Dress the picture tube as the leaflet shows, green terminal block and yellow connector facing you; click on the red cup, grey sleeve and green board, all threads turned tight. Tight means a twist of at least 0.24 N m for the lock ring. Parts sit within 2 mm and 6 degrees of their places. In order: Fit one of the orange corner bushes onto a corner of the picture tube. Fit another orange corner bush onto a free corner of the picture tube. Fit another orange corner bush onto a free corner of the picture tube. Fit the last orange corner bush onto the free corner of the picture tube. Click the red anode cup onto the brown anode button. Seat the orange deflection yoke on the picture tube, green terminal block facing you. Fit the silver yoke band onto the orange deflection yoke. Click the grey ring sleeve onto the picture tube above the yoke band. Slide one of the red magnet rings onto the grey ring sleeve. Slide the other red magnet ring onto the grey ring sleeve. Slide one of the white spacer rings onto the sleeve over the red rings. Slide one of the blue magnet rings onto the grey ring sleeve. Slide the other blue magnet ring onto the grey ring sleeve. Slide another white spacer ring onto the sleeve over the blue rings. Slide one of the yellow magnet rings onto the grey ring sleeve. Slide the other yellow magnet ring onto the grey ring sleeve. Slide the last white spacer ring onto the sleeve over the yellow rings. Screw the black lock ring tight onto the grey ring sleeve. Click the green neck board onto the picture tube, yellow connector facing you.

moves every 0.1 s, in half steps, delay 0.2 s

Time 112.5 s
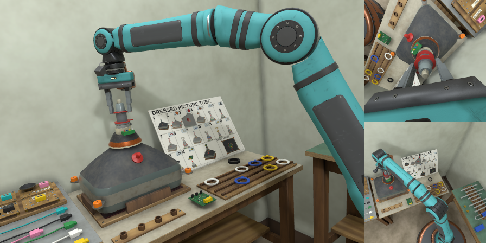C511 R446535480500600500400500507052

R502526499
R502510499503500501513
hold
hold
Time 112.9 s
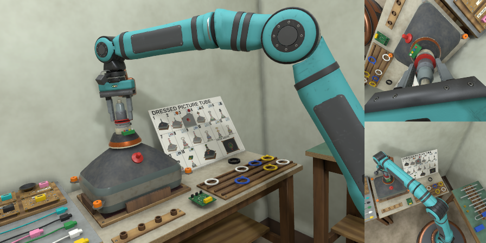C511 R446540480500600501400500507062

R504498500500500500500
R504496500
R504484500
R502466499500496500500
R502434499500492500500
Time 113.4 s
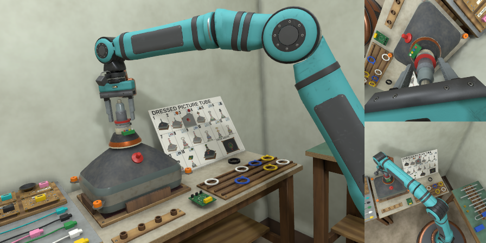C511 R446540481500600501400500507065

R504406500500488500500
R513386500500484500500
R525384500500482500500
R547408499500480500500
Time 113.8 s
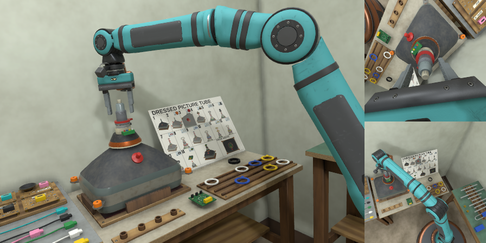C511 R446529481500600501400500502065

R571442500500480500500
R596488500500480500500
R612522501500480500500
R618552499500480500500
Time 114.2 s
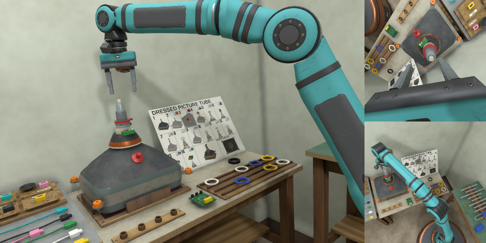C511 R456515481500600501401500489065

R618568499500480500500
R611580499500482500500
R605586500500482500500
R598594501500480500500
